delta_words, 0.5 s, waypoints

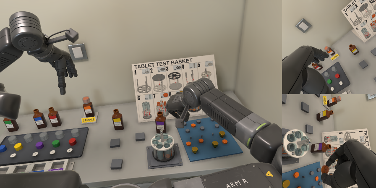R 92 526 677, 27 90 35, -77 -1 63, 8, tips 14 30 125, 15 62 125, 7 43 70, -10 41 63, -21 40 57. L -272 313 642, 0 100 0, -2 0 -100, 96, tips 15 12 123, 21 -106 124, 4 -106 125, -13 -107 122, -28 -104 102. Base. Camera 721, -6 51 86, 99 11 0

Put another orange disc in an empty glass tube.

R left 101 down 42 near 1 cw 8 close 8t500503499i501497500m500500501r500500500l500500500 L down 1 away 1 B500500500
